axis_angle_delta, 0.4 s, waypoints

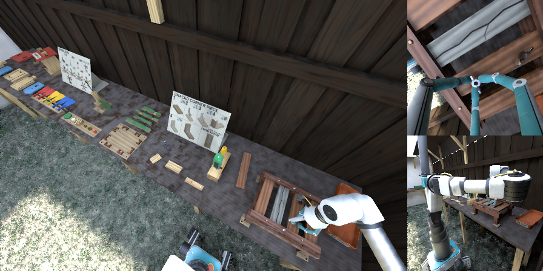R 454 -289 143, 0 0 -100, 50 -86 0, 12, tips 0 -11 198, 11 7 199, -11 7 199. Base. Camera 158 26 988, 49 29 -82, 50 -87 -1

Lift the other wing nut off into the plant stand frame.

position: 0.0 0.1 -0.4; rotation: 0.72 -0.61 0.34 0.4; gripper: 0.0; thumb: 0.1 0.6 -0.2; index: -1.4 -0.6 -0.6; middle: 1.4 -0.5 -0.5
base: 0.0 0.0 0.0
